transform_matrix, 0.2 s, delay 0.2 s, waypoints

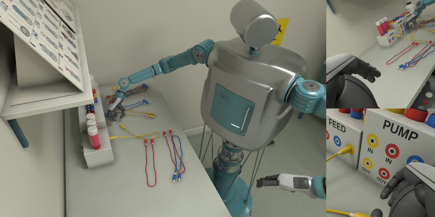R 413 -529 44, 5 43 -90, 98 -17 -3, 11, tips 17 29 106, 17 66 107, 6 43 74. L 292 327 250, -18 -34 -92, -64 75 -15, 96, tips 15 12 123, 21 -106 124, 4 -106 125. Base. Camera 884 410 978, -51 -58 -64, -75 66 0
right matrix: 0.169 0.984 0.048 0.413 0.888 -0.173 0.427 -0.529 0.429 -0.030 -0.903 0.044; gripper: 0.011; thumb: 0.017 0.029 0.106; index: 0.017 0.066 0.107; middle: 0.006 0.043 0.074
left matrix: -0.748 -0.639 -0.180 0.292 -0.564 0.755 -0.336 0.327 0.350 -0.150 -0.925 0.250; gripper: 0.096; thumb: 0.015 0.012 0.123; index: 0.021 -0.106 0.124; middle: 0.004 -0.106 0.125
base: 0.000 0.000 0.000

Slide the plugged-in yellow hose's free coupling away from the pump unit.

right matrix: -0.001 1.000 -0.006 0.410 0.899 0.004 0.437 -0.527 0.437 -0.004 -0.899 0.022; gripper: 0.010; index: 0.017 0.067 0.107; middle: 0.006 0.043 0.073
left matrix: -0.739 -0.649 -0.178 0.292 -0.575 0.747 -0.334 0.327 0.350 -0.145 -0.925 0.250
base: -0.001 0.000 0.000
